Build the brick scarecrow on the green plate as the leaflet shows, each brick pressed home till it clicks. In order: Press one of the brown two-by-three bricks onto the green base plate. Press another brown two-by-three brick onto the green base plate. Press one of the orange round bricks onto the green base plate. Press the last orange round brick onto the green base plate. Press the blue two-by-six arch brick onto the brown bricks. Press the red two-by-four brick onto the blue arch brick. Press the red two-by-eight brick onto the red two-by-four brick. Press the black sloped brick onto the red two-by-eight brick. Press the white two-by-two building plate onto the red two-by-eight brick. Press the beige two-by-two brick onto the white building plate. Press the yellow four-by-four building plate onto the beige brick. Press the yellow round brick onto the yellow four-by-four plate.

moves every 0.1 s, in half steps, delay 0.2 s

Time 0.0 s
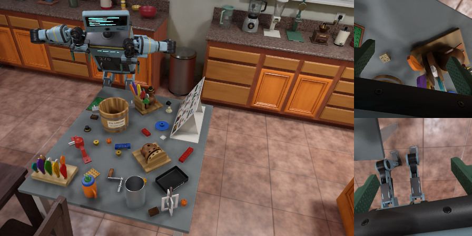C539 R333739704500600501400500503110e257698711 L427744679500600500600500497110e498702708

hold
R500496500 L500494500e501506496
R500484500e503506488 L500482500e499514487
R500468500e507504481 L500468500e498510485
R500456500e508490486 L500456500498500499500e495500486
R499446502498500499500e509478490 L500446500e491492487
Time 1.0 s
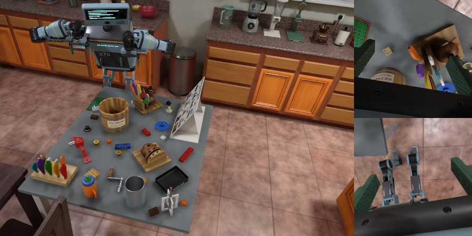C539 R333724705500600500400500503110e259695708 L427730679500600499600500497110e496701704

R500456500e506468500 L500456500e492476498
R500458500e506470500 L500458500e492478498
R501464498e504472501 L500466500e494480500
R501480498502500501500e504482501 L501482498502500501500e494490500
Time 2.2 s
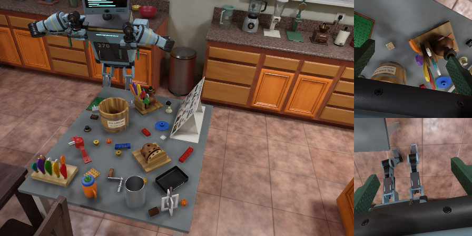C539 R333711704500600501400500503109e261685708 L427717679500600500600500497110e493695702

R523536448492502500500e509482498
R528548435489502501500e521496485
R533554426489504503500
R535556420487504503500
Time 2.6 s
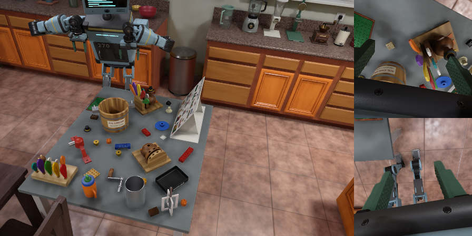C539 R337717695499600496400500504063e262682707 L427716679500600500600500497110e493695702

R535556420487504501500
R535558420487504501500
R535558420485504502500
R535558420485502502500
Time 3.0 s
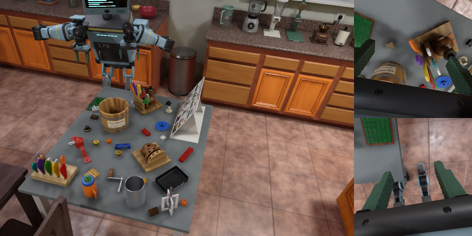C539 R344730679498599488400498507063e270687701 L427716679500600500600500497110e493695702

R535556420487502501500e539524478
R535556420487504501500e546522477
R535558420485504500500e545532479
R535558420485504500500e547542480
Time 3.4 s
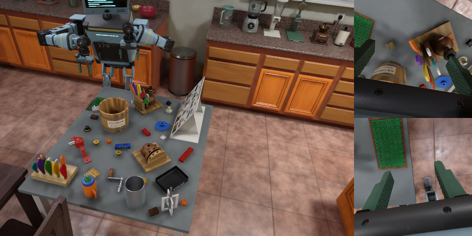C539 R352742661496598479401498510063e279693695 L427716679500600500600500497110e493695702

R534556422487502501500
R534558422487502501500
R535558420485504500500
R536558421485504500500
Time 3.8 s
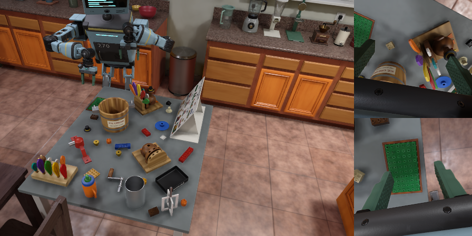C539 R359755644494595470401498512063e289701691 L427717679500600500600500497110e493695702

R536560423487504501500
R533562426487504501500e568532496
R529564431485502500500e566532500
R526562443485502500500e562536503
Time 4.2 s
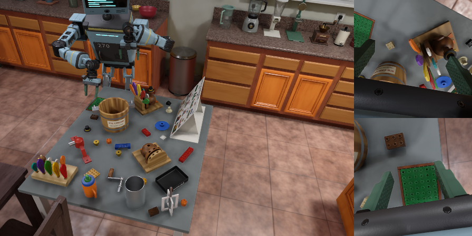C539 R367768627492592462401498516063e303708688 L427716679500600500600500497110e493695702

R518556464490502499500e545534504
R509542482494502498500
R502520492
R500506500498500499500
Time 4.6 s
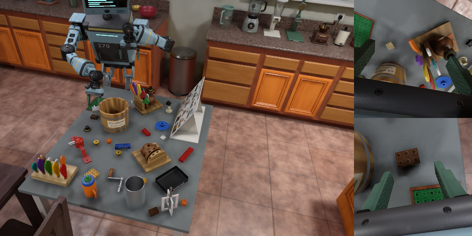C539 R371781616491589455402499517063e316715688 L427717679500600500600500497110e493695702

R500502500
hold
hold
R502510484
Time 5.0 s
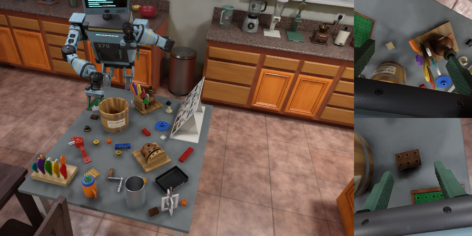C539 R371782616492588454402500518063e317717689 L427716679500600500600500497110e493695702

R505522468
R506542464
R505554468
R501552482500500500500
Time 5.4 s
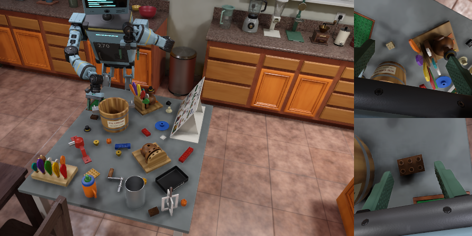C539 R372786611492588454402500518063e322719689 L427716679500600500600500497110e493695702

R500538494
R500522500500500500500
hold
hold
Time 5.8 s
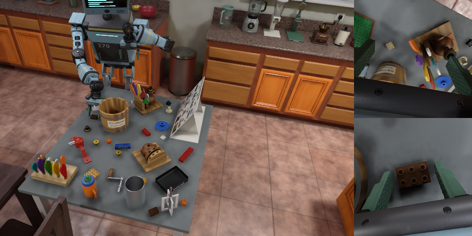C539 R373796608492588454402500518063e333725693 L427716679500600500600500497110e493695702

R500500500500500500460
R498500499500500500460
R500500500500500500460
R500500500500500500490
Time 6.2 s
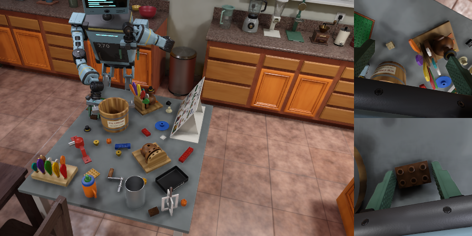C539 R372796608492588454402500518049e334726693 L427716679500600500600500497110e493695702

R500500500500500500490
R500500500500500500490
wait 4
R500482500
R501464504
R497456520500502500500
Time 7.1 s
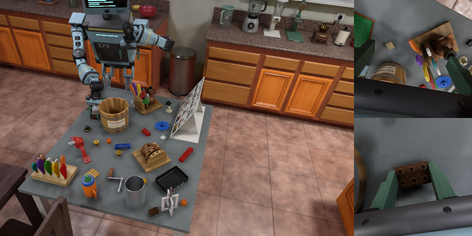C539 R373796608492588454402500518047e334726693 L427716679500600500600500497110e493695702

R498458539e434468482
R495460555500504500500
R494466573
R493472585500504500500
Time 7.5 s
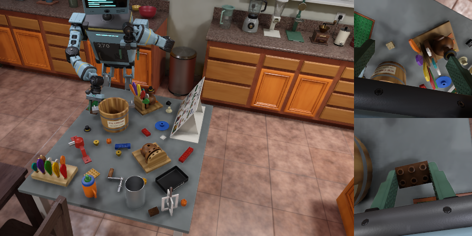C539 R372786614491588454402500519047e323720690 L427716679499600500600501497110e493695702

R491474591500504500500e440482498
R492486589500504500500e454486500
R493506577500504500500
R497524557502504501500
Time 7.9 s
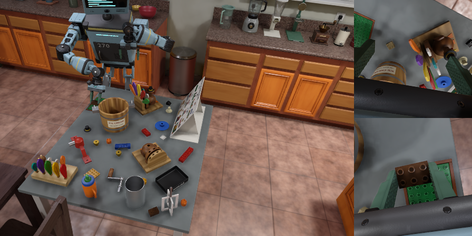C539 R370780633490588453402500521047e308716689 L427716679499600500600501497110e493695702

R498532529
R500530508
hold
R500504500
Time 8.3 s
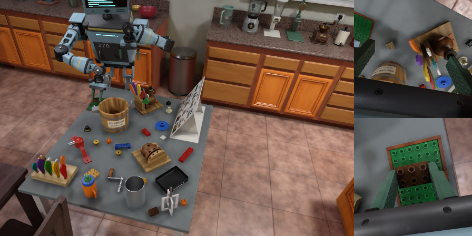C539 R369785642489588454403500524047e303718690 L427716679499600500600501497110e493695702

hold
hold
R502514494
R503528490501500498500
R502532492
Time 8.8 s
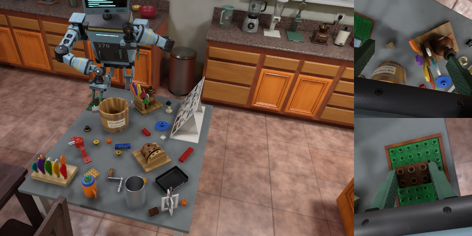C539 R369786643489588454403500523047e304719690 L427716679500600500600500497110e493695702

R500526494
R499518496e506502500
R499512496
R501506496
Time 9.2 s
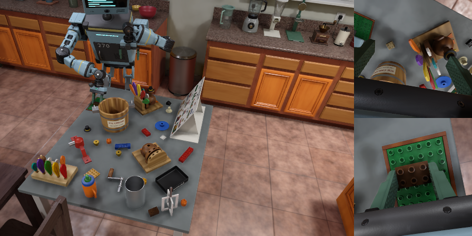C539 R370792641489588455403501524047e305723691 L427716679500600500600500497110e493695702

R500508500
R500508500
hold
hold
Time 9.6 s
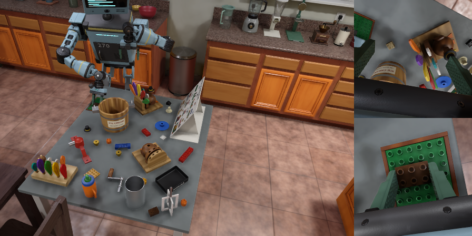C539 R370794640489588454403501524047e306723690 L427716679500600500600500497110e493695702

R500514500502500499500
R500520500
R501522498
R499524498
R499524498502500499500
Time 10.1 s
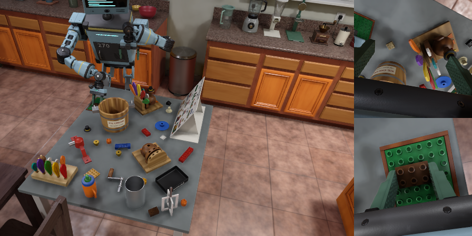C539 R370794640489588455403501524047e306723691 L427716679500600500600500497110e493695702

hold
R500516500
R500508500502500499500
R499502502
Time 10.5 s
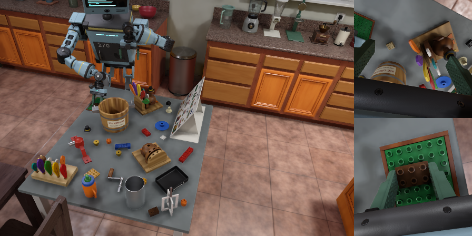C539 R370795640489588454403501524047e306723691 L427716679500600500600500497110e493695702

R499498502500500500500
hold
R500496500
hold
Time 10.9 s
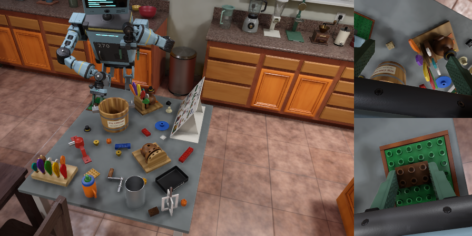C539 R370795640489588454403500524047e306723691 L427716679500600500600500497110e493695702

hold
R500502500
R500502500500500500513
hold
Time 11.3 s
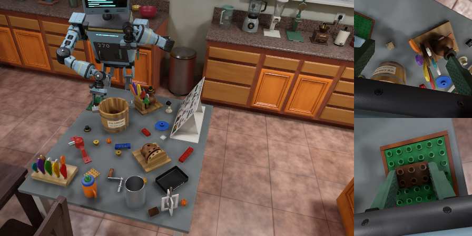C539 R370794640489588454403501524047e306723691 L427716679500600500600500497110e493694702

hold
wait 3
E508500
E530502
E562504
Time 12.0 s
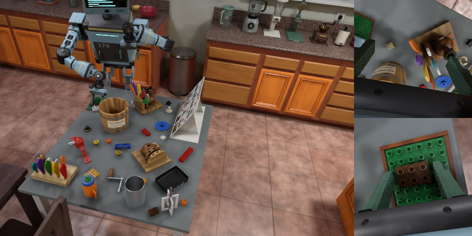C539 R370794640489588454403501524060e306723691 L427716679500600500600500497110e493695702

E595506
E621507
E634507
E632507
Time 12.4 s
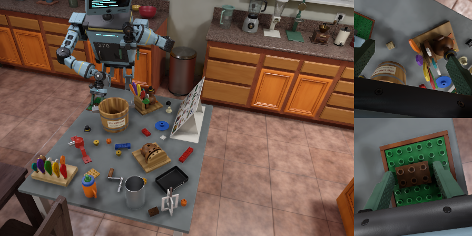C539 R370794640489588454403501524060e306723691 L427716679500600500600500497110e493695702

E614506
E584505
E548503
hold
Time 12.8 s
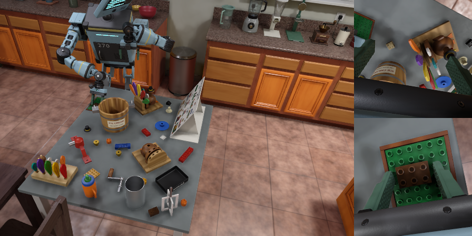C539 R370794640489588454403501524060e306723691 L427716679500600500600500497110e493695702

hold
hold
hold
hold
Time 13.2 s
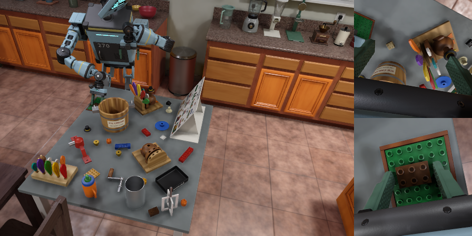C539 R370794640489588454403501524060e306723691 L427716679500600500600500497110e493695702

hold
E497500
E481500
E453500
E420500
E389500
E366500
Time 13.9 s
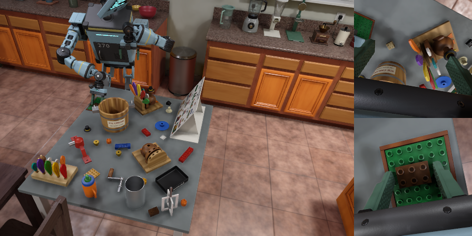C539 R370794640489588454403501524060e306723691 L427716679500600500600500497110e493695702

E352500
E350500
E360500
E380500
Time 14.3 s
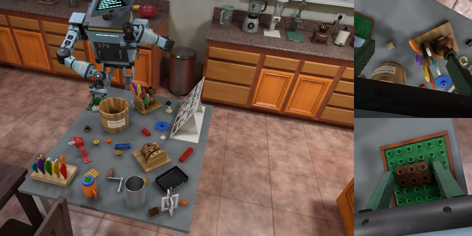C539 R370794640489588454403501524060e306723691 L427716679500600500600500497110e493695702

E410500
E445500
hold
hold
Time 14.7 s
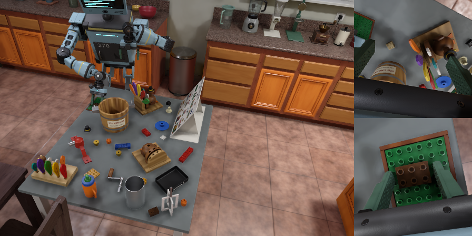C539 R370794640489588454403501524060e306723691 L427716679500600500600500497110e493695702

hold
hold
hold
hold
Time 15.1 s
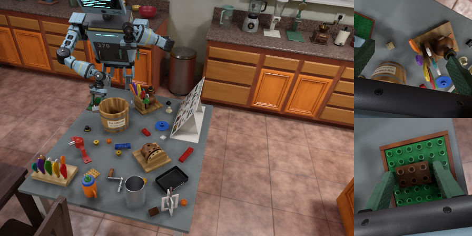C539 R370794640489588454403501524060e306723691 L427716679500600500600500497110e493695702

R500480500
R502456502502500500483
R504428512508500498500e488458490
R505412526514502496500e484448491
R507402536510502496500e484448493
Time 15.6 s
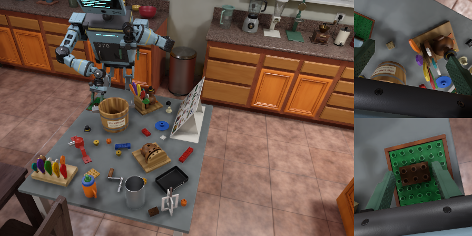C539 R370788641489589455403500524049e305721690 L427716679500600500600500497110e493695702

R512402544506500498500e488450494
R512402544508500498500e494452496
R509400538512502498500e498450496
R507398532518504495500e500450498
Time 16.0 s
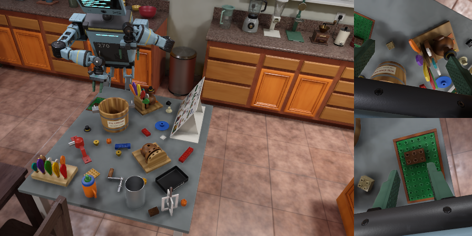C539 R372767649492592461403501524043e302710688 L427716679500600500600500497110e493695702

R507398528522504493500e500454500
R505394520526504491500e506454500
R505404516530504493500e512460500
R502424510526502493500e512466500
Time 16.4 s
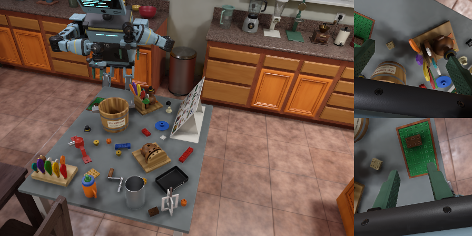C539 R373744656495597474404502527043e301699688 L427716679499600500600500497110e493694702

R502446506518502495500e508468502
R500472502510502498500e506476502
hold
R500502500
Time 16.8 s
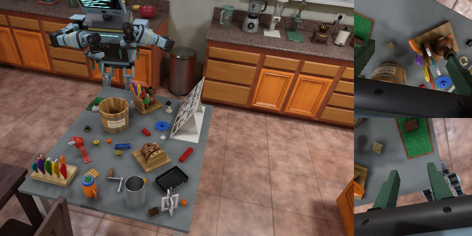C539 R374729658499600491404502529043e303691688 L427716679500600500600500497110e493695702

hold
hold
B500502502
B499506505
B498510508
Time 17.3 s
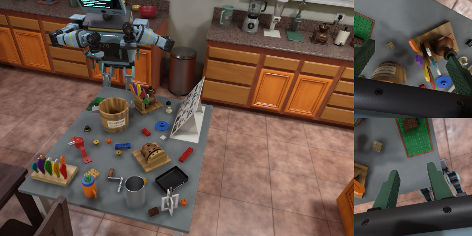C539 R374729658499600492404502529043e303690688 L427716679500600500600500497110e493695702

B497515511
B496519515
B496522518
B496525521
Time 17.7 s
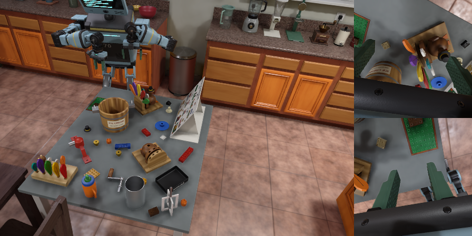C539 R380729658500600492404502527043e309690687 L433716681500600500600500499110e499695706

B495528523
R502500500 B494531525
B493533527
B493535529
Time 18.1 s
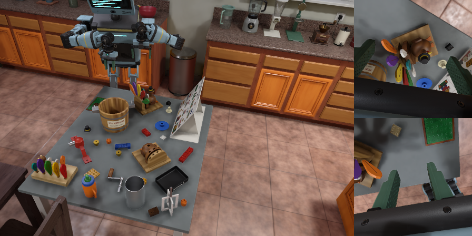C539 R399729660500600492402502521043e326690685 L450716686500600500600500505110e514695715

B493536530
B492537530
B492538530
B492538530
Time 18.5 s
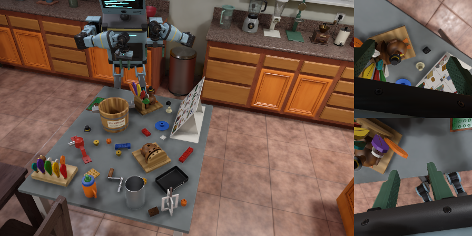C539 R425729666501600491401502512043e350690684 L474716696500600500599500514110e535695730

B493537530
B493536530
B493534528
B494532527
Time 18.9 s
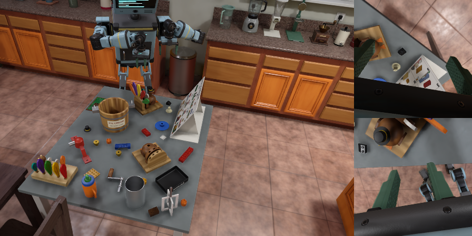C539 R453729674501600492400502503043e376690685 L498716708499600500597501523110e556695748

B494530525
B495527522
B495524519
B496521517
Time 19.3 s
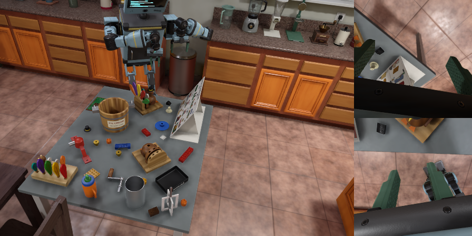C539 R476729683502600492400502495043e399690688 L518716721499600500595501531110e572695766

B497518515
B498514511
B498509507
B499505504
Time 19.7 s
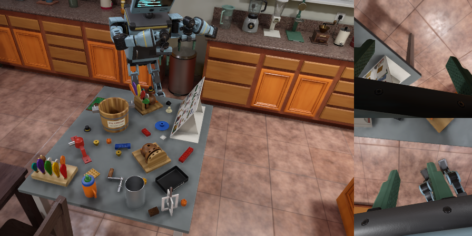C539 R491728690502600492401502489043e413690691 L531716730499600500593501536110e583695778

hold
hold
hold
hold
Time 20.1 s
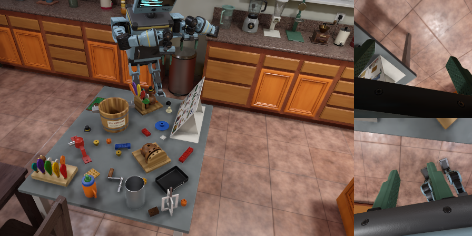C539 R495728692503600492401502488043e418690692 L535716733499600500593501537110e585695781

hold
hold
B501502500
B503504500
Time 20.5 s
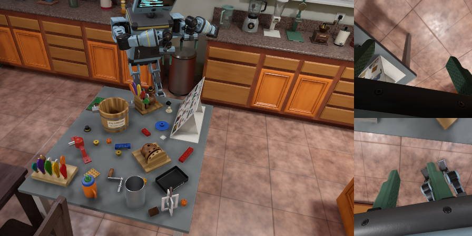C539 R494729692503600492401502488043e417690692 L534716733500600500593500537110e585695781

B504506500
B506508500
B507510500
B508512501
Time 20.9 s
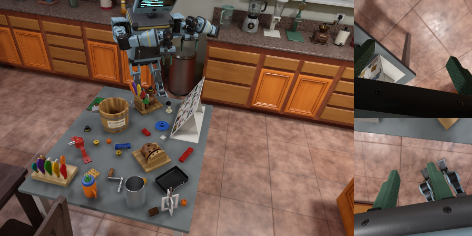C539 R496729692503600492401502488043e419690691 L536716732500600500593500537110e587695781

B510514501
B511516500
B512518500
B514520501
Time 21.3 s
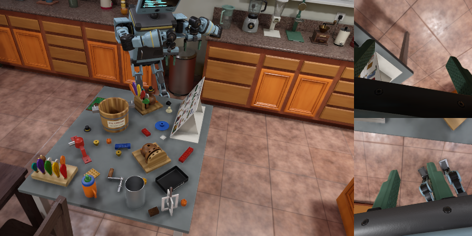C539 R502728691503600492401502488043e425690690 L542716731500600500593500537110e593695779

B515522501
B516523500
B517525500
B518526501
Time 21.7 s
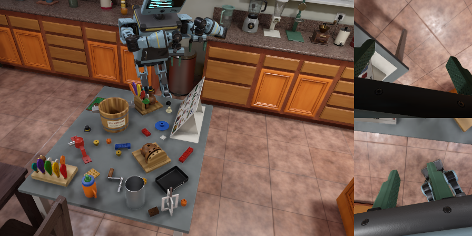C539 R513728688503600492401502487043e436690687 L553716729500600500593500538110e603695777

B519528501
B521530501
B522531501
B523532501
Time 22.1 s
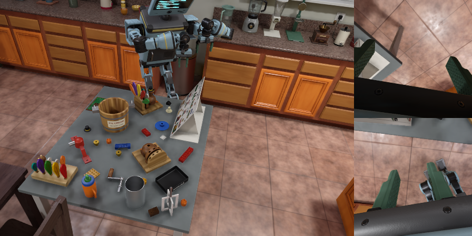C539 R526728685503600492401502487043e450690684 L566716726500600500593500538110e617695775

B523533501
B524535501
B524536501
B525537500
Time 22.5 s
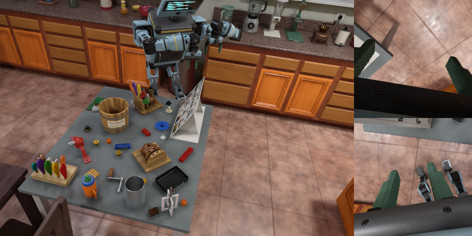C539 R544729682503600492401502487043e467690680 L583716723500600500592500538110e634695771

B526537500
B527538501
B527539502
B527540501
